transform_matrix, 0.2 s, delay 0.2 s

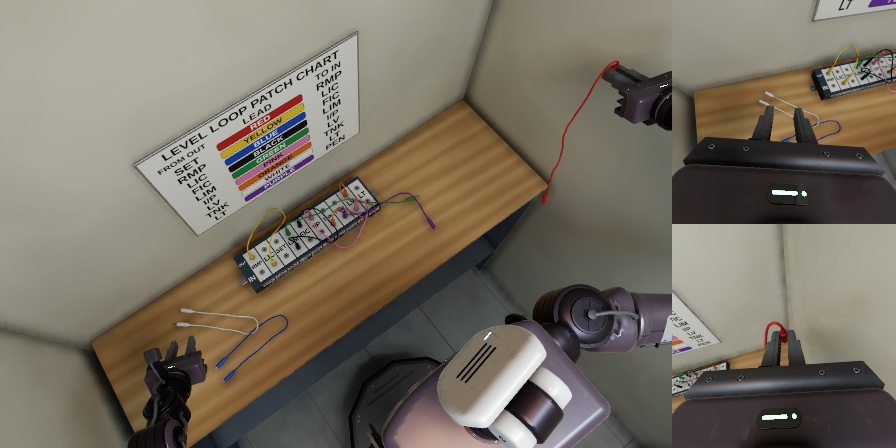R 353 -572 573, 88 -23 -42, -25 -97 0, 10. L 497 384 237, 67 -24 -70, -34 -94 0, 29. Base. Camera 140 148 1319, 34 -17 -93, -57 -82 -5
right matrix: 0.409 -0.253 0.877 0.353 -0.111 -0.967 -0.228 -0.572 0.906 -0.004 -0.424 0.573; gripper: 0.010
left matrix: 0.661 -0.337 0.671 0.497 -0.237 -0.941 -0.240 0.384 0.712 -0.001 -0.702 0.237; gripper: 0.029
base: 0.000 0.000 0.000

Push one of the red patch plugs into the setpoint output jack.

right gripper: 0.000
left matrix: 0.661 -0.337 0.671 0.497 -0.237 -0.941 -0.240 0.384 0.712 0.000 -0.702 0.237
